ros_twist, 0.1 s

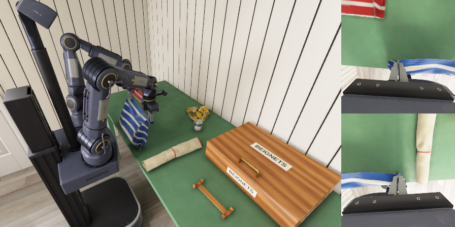R 376 -146 199, 0 1 -100, 0 -100 -1, 3. L 374 161 199, 0 0 -100, 0 -100 0, 3. Base. Camera 22 -934 794, 44 71 -55, 85 -53 -1

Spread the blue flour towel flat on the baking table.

right_twist: {linear: {x: 0.061, y: 0.004, z: -0.038}, angular: {x: 0.00, y: 0.00, z: 0.00}}
right_gripper: {position: 0.003}
left_twist: {linear: {x: 0.058, y: 0.003, z: -0.037}, angular: {x: 0.00, y: 0.00, z: 0.00}}
left_gripper: {position: 0.003}
cmd_vel: {linear: {x: 0.000, y: 0.000}, angular: {z: 0.00}}
